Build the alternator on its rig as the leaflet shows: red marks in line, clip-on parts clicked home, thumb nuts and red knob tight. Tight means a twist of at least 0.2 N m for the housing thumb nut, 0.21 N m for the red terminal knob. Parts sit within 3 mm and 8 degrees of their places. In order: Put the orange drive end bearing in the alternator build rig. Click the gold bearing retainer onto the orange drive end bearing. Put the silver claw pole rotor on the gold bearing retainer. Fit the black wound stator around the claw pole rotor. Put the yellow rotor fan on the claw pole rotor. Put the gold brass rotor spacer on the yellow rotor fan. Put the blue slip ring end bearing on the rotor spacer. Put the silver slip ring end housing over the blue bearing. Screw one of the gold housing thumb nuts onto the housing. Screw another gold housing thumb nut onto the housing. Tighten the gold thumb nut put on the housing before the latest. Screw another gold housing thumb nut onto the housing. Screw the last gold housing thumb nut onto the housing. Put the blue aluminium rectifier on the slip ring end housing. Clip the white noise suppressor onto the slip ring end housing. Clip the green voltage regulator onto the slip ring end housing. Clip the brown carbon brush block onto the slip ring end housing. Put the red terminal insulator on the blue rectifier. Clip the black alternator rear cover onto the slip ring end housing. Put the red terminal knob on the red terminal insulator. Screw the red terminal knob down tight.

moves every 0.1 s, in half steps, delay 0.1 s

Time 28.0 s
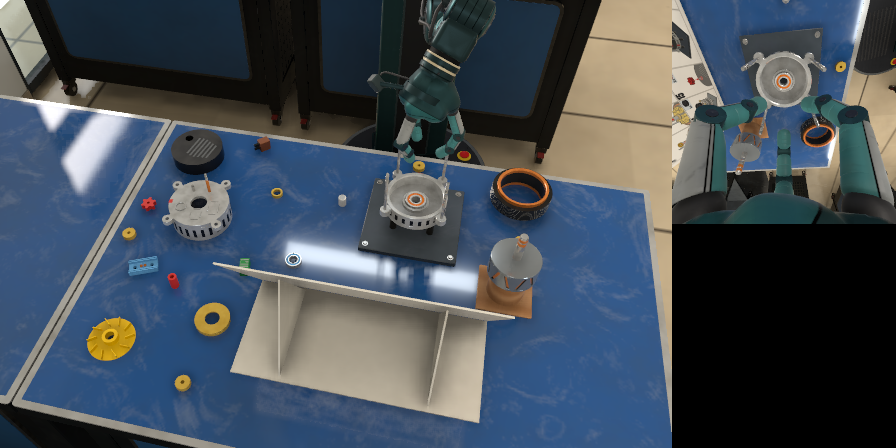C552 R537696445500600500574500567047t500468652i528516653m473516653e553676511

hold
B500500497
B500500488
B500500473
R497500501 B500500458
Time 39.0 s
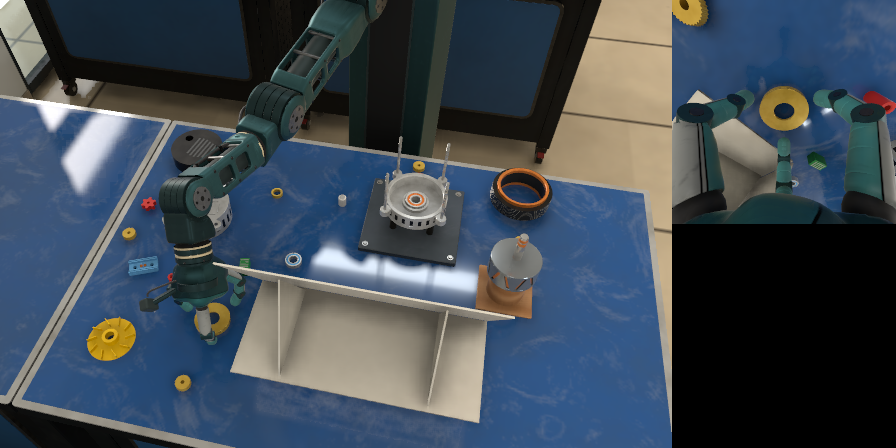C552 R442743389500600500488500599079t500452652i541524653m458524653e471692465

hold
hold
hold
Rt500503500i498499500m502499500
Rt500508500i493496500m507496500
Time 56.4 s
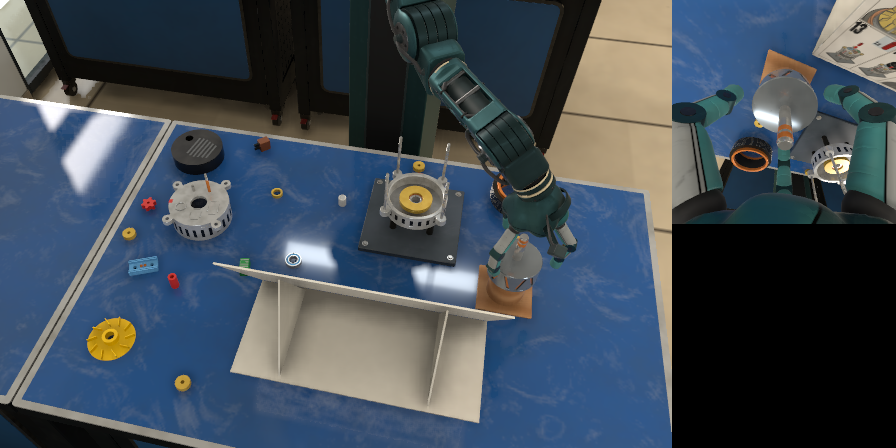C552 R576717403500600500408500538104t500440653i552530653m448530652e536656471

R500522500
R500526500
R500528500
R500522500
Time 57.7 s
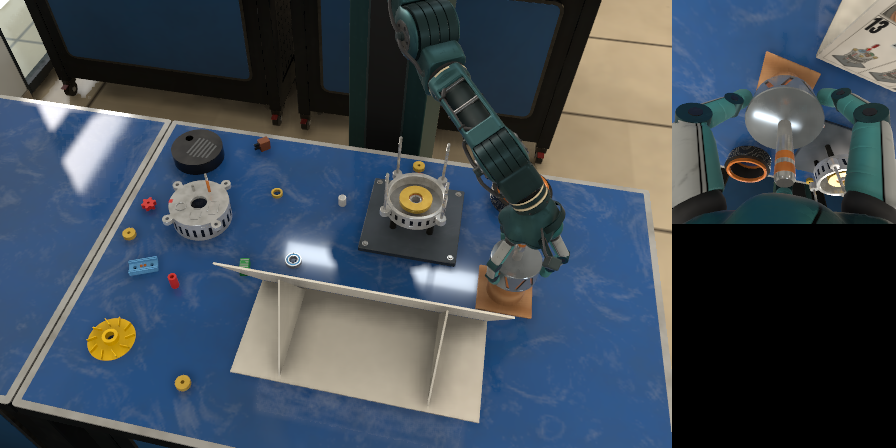C552 R576724403500600500408500538084t500450653i544526653m457525652e536653470

Rt500523495i471483492m527484493
Rt500538488i454473479m544474480
Rt500542484i450471473m549472474
Ri450471473
hold
Rt500540485
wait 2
R499472502
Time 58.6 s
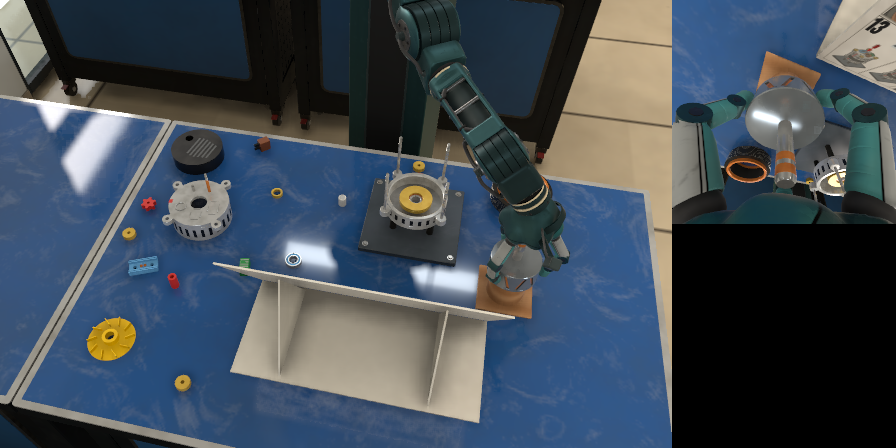C552 R576725403500600500407500538080t500453652i543525652m459524652e536653470

R499444502
R501408498
R498388499
R492390502
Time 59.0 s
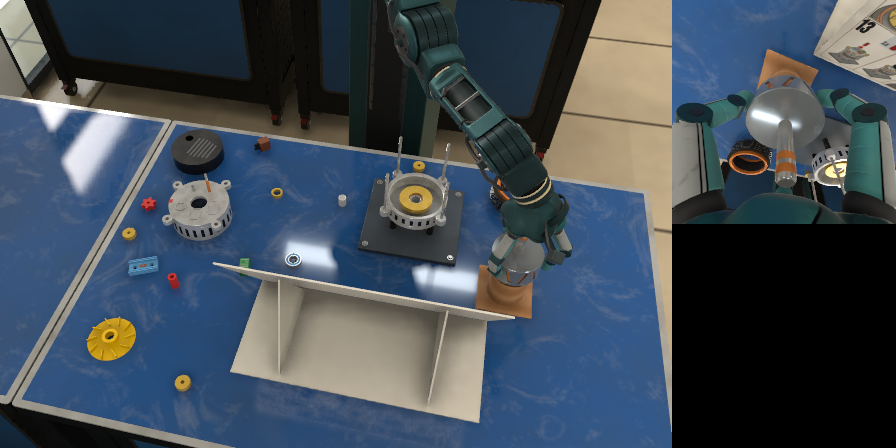C552 R576718403500600501407499538080t500453652i543525652m459524652e536656472

R479414503
R448440501
R416458506499498502500
R392460516499496502500
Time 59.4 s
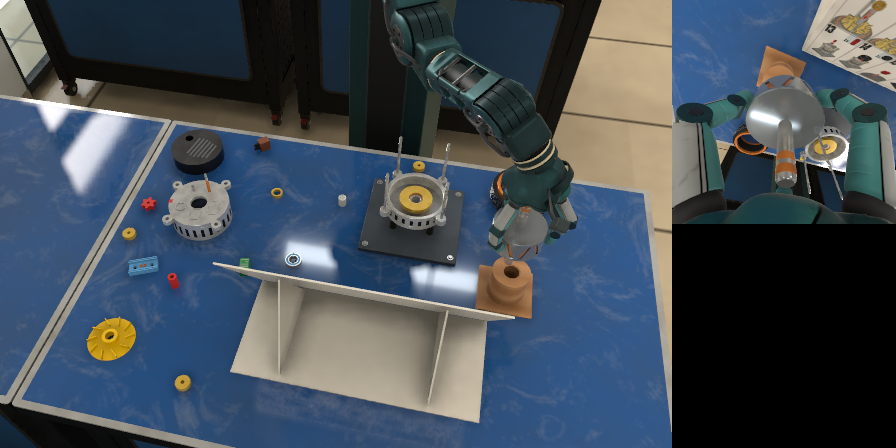C552 R571702403500600500407500538080t500453652i543525652m459524652e533657472

R386456529500496500500
R393452551500496500500
R407454570498494499500
R432462594494494498500
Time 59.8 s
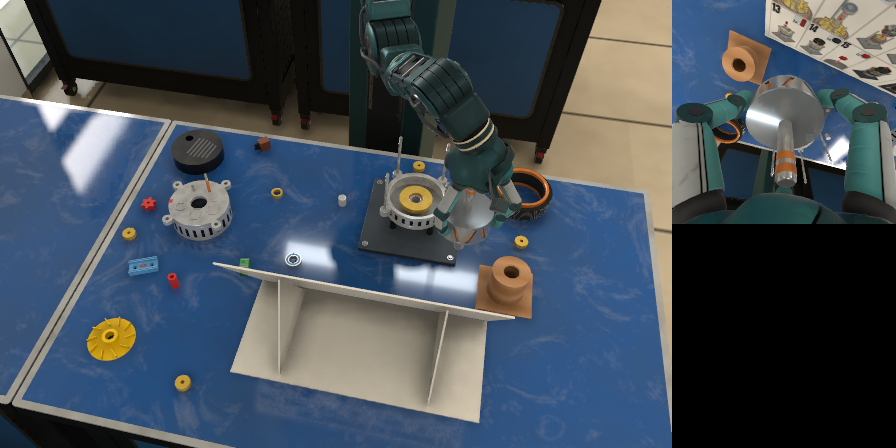C552 R548695409500600500407500536080t500453652i543525652m459524652e522665475

R453468608489496498500
R474476613481496497500
R487482605477496494500
R494498583492498497500
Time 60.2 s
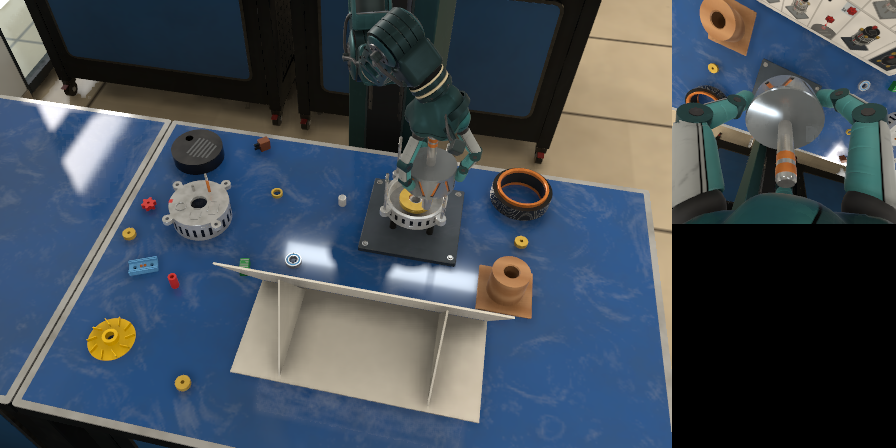C552 R537690430502600491405505532080t500453652i543525652m459524652e515679489

R498518557511498502500
R503544536520498506500
R503560524523498506500
R501552513517500504500
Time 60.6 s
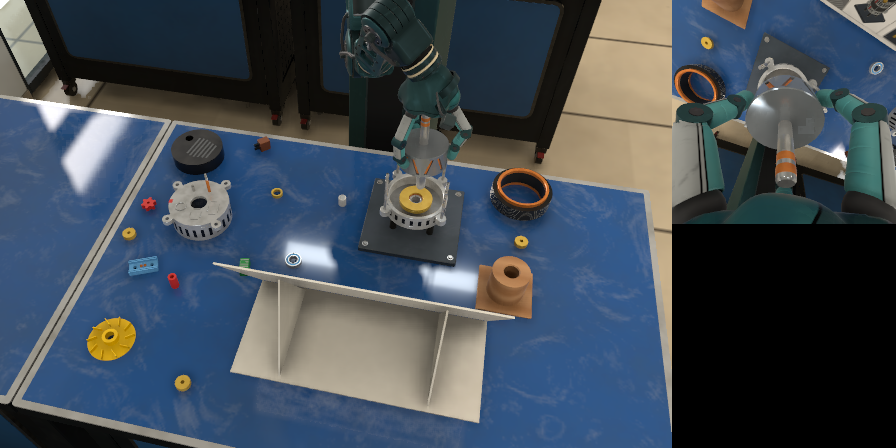C552 R537696443502600493405504531080t500453652i543525652m459524652e514685500

R500532507
R499510504
hold
hold
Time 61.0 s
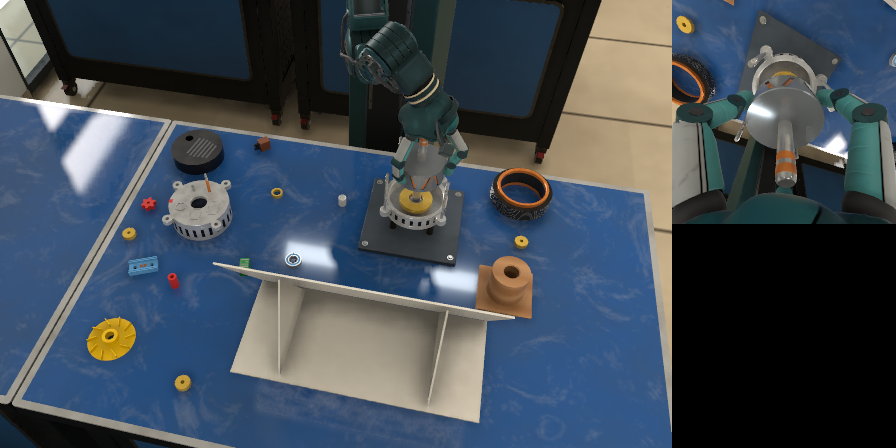C552 R537706445500600501405500531080t500453652i543525652m459524652e514687503

hold
hold
R501486503
hold
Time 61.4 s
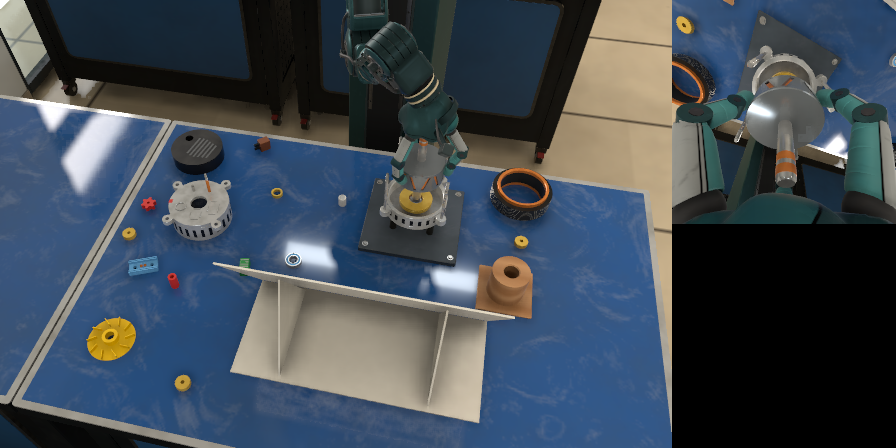C552 R537706445500600501405500531080t500453652i543525652m459524652e514687503

hold
hold
hold
R499492504
R499498504
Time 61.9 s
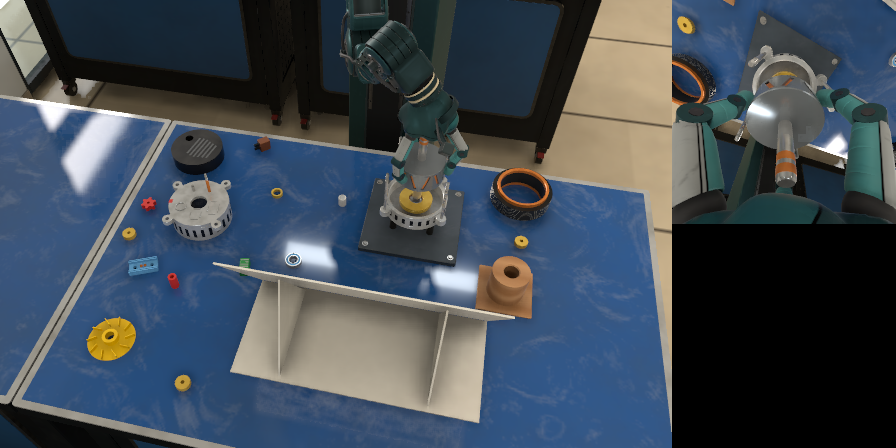C552 R537706445500600500405500531080t500453652i543525652m459524652e514687503

R499502504
R498500503
R498498503
R499498502
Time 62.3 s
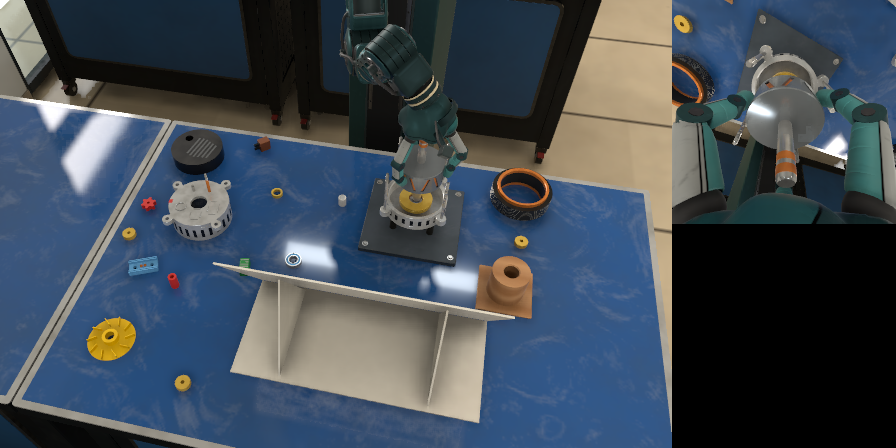C552 R537708445500600500405500531080t500453652i543525652m459524652e514687504

R501498503
hold
hold
hold
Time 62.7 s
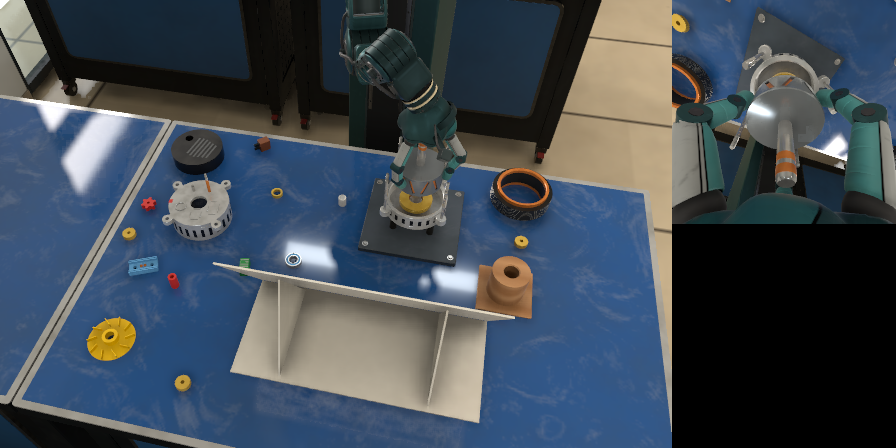C552 R537709445500600501405500531080t500453652i543525652m459524652e514688505

R499502502
R499516502
R499522502
R501522503
R501522503
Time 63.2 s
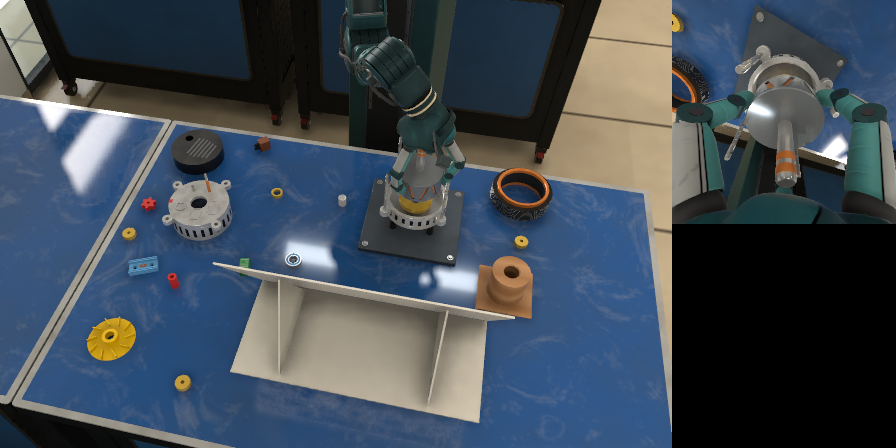C552 R537714445500600501405500531080t500453652i543525652m459524652e514689507

R501520503
R499510502
R499500502
R499492502
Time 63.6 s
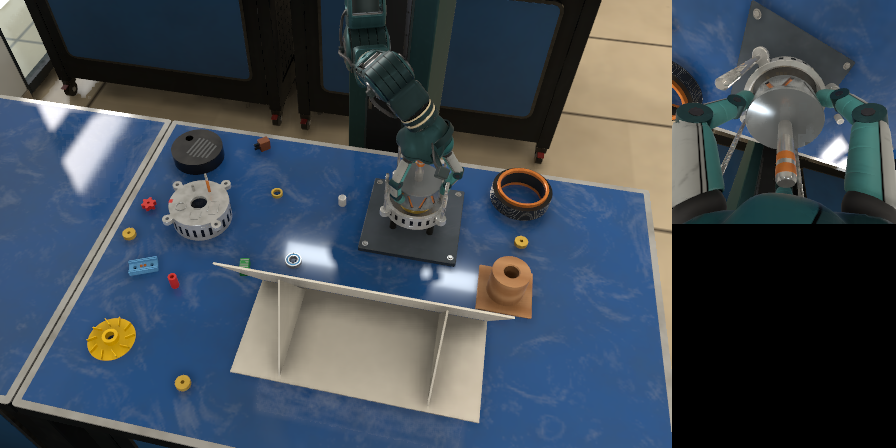C552 R537719445500600501405500531080t500453652i543525652m459524652e514690510

hold
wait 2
R499500502t500531491i460477484m539478484
Rt500511498i485491497m514492497
Rt500499500i500500501m500500501
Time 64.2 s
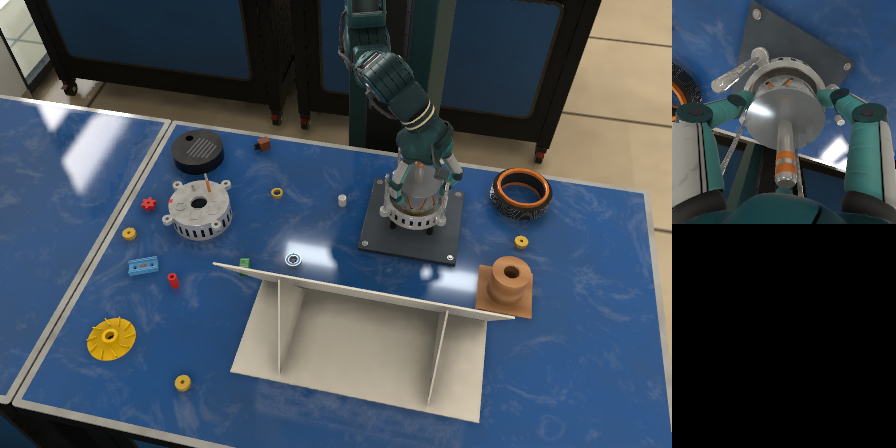C552 R537720445500600500405500531080t500453652i543525652m458524652e514690510

Rt500499500i501500500m499500500
Rt500499500i501501500m499501500
Rt500499500i501501500m499501500
Rt500495500i504502500m496502500
Rt500493500i505503500m495503500
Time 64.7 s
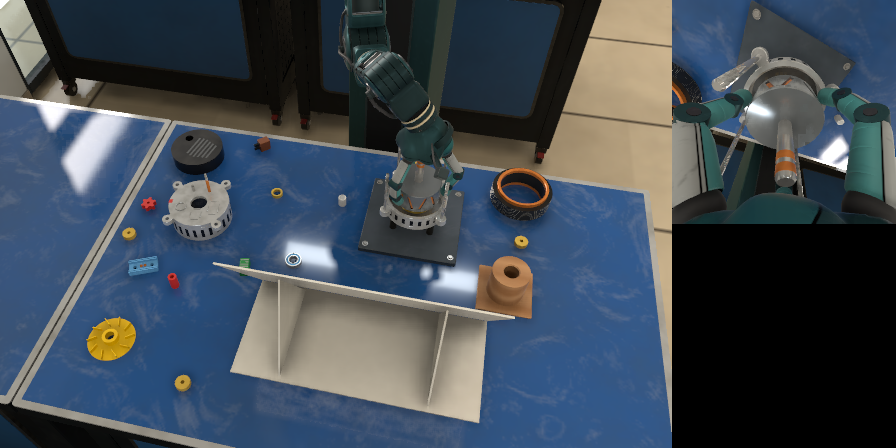C552 R537720445500600500405500531086t500450652i545526653m456525652e514690510

Ri503502500
Rt500498501m498501500
hold
Rt500501500
hold
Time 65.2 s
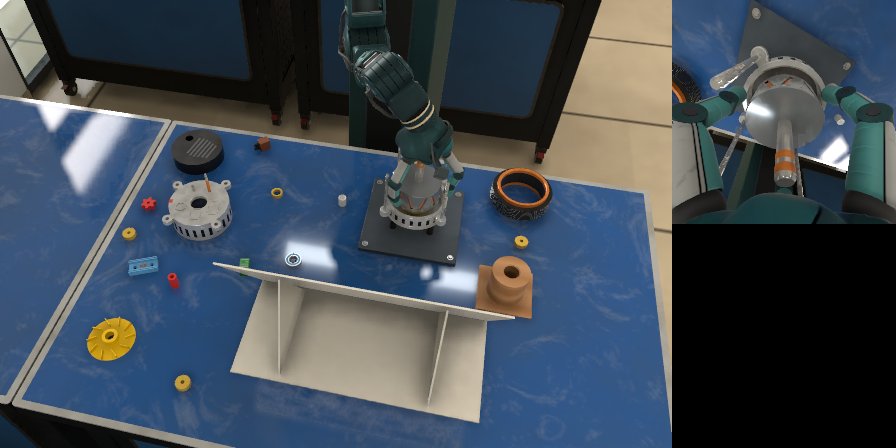C552 R537720445500600500405500531096t500444652i549528653m451528652e514690510

hold
hold
hold
R500502500
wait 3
R500474500
R500444500t500497500i502501500m497502500
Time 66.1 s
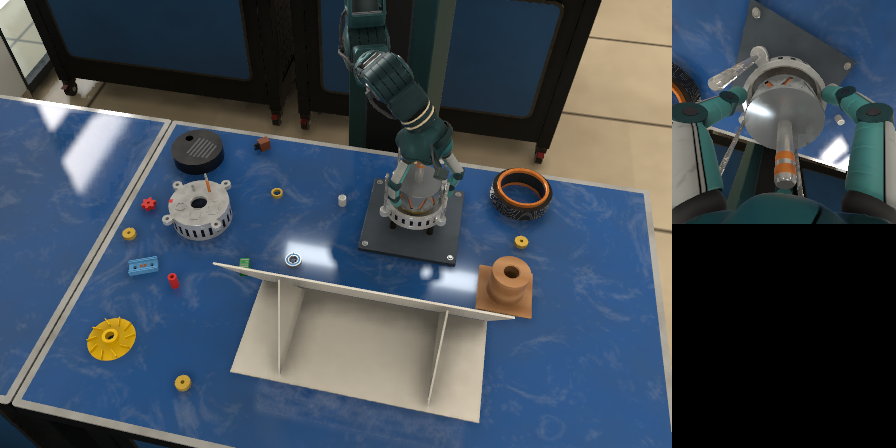C552 R537720445500600500405500531096t500444652i549528653m451528652e514690510

R503422499t500491500i507504500m492504500
R511416502500496500500t500486500i511507500m488507500
R533428508500490500500t500484500i514508500m486508500
R558450515502484501500
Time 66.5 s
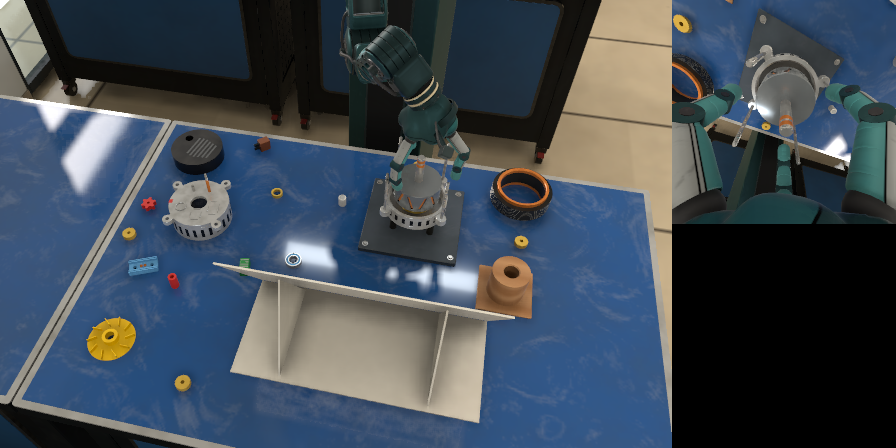C552 R538706445500600499405500530112t500435653i556532653m444532653e515687504

R584472523502478501500t500495500i505503499
R603488526500474500500
R603520526500472500500
R592548524501474498500
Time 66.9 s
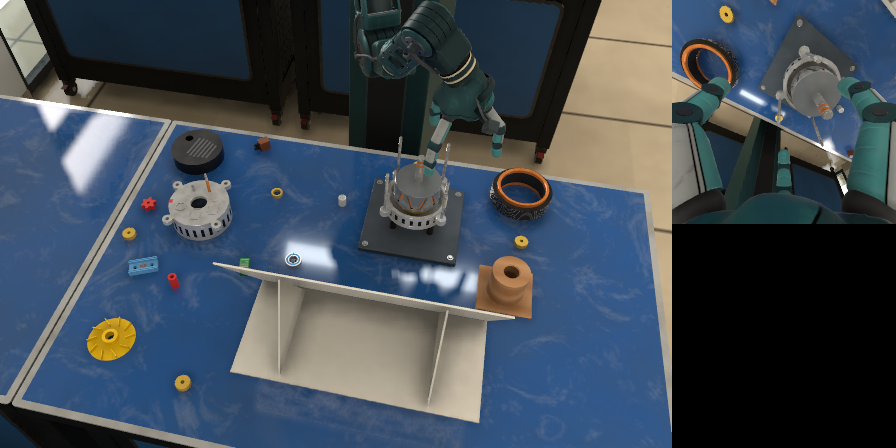C552 R554699449499600500401499515134t500425653i565538653m435538653e522684500

R585570521501476498500
R585580521499476497500
R584586523498478499500
R582584522498478499500
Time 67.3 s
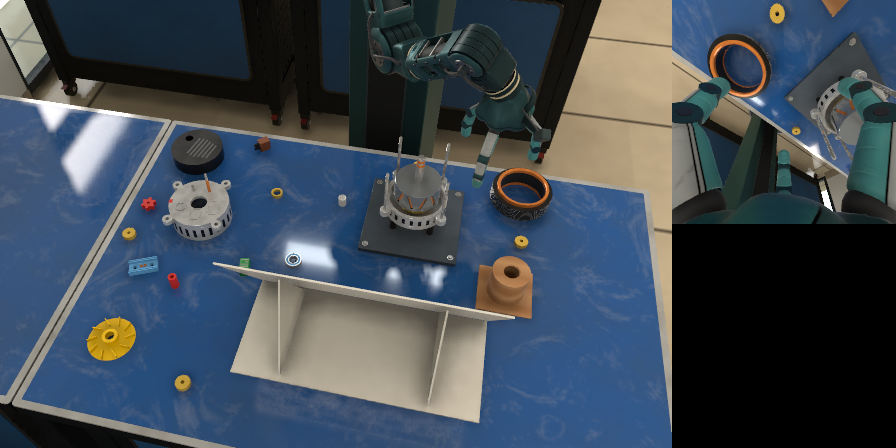C552 R573712454499600500400499496134t500424653i565538652m435538653e529685504

R573574518499480497500
R560562514499484497500
R542546509499488497500
R527530506498492499500
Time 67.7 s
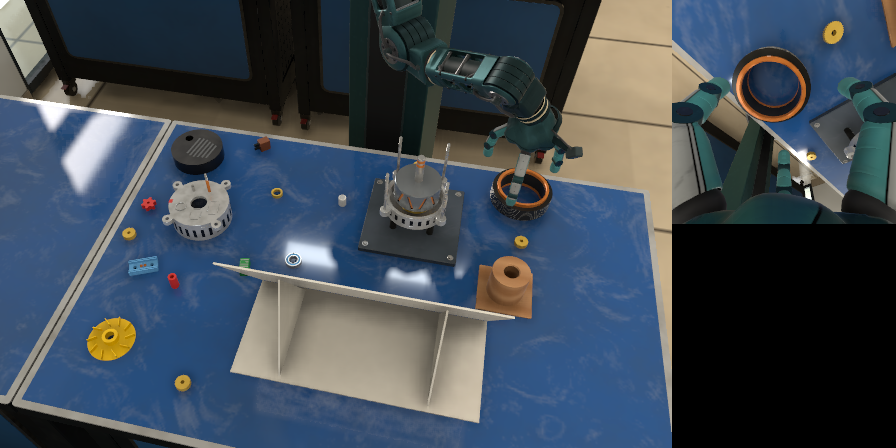C552 R589727458499600500402499482134t500424653i565538652m435538653e534685506

R512514503
hold
R500500500501500498500
hold
